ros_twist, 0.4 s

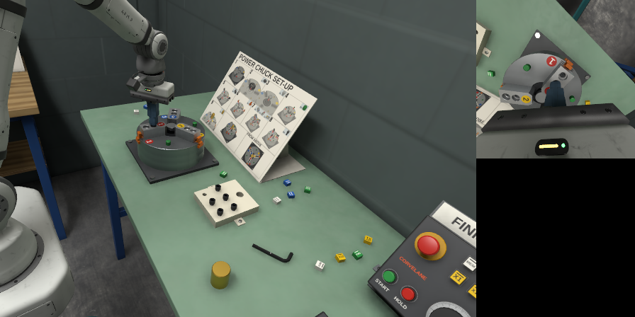R 496 213 999, 1 0 -100, -63 78 0, 0. Base. Camera 146 -556 1474, 55 60 -58, 79 -61 12

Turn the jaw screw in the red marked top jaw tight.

twist: {linear: {x: 0.001, y: 0.001, z: 0.013}, angular: {x: 0.00, y: 0.00, z: 1.52}}
gripper: {position: 0.000}
cmd_vel: {linear: {x: 0.000, y: 0.000}, angular: {z: 0.000}}
